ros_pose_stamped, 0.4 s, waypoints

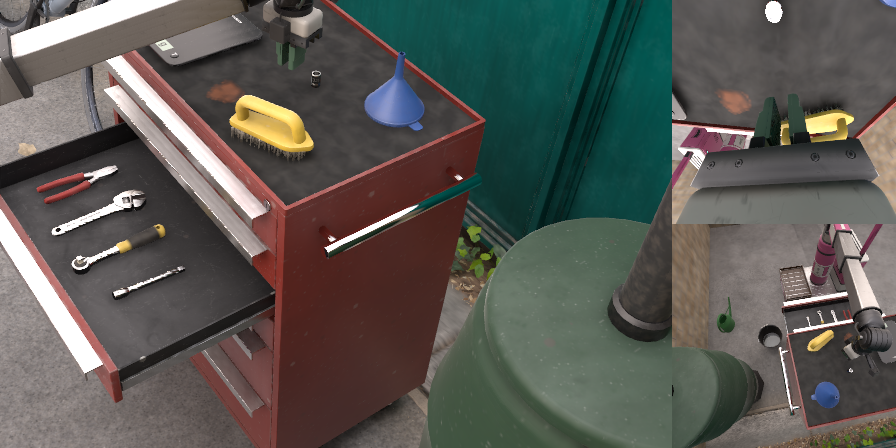R 324 1137 1065, 0 0 -100, 94 34 0, 13. Camera 1425 346 1971, -55 46 -70, 59 80 7
pose: {position: {x: 0.3242, y: 1.1367, z: 1.0652}, orientation: {x: -0.574, y: -0.819, z: -0.001, w: 0.000}}
gripper: {position: 0.0132}

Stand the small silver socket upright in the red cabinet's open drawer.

pose: {position: {x: 0.3031, y: 1.2208, z: 1.0324}, orientation: {x: -0.574, y: -0.819, z: 0.000, w: 0.000}}
gripper: {position: 0.0422}
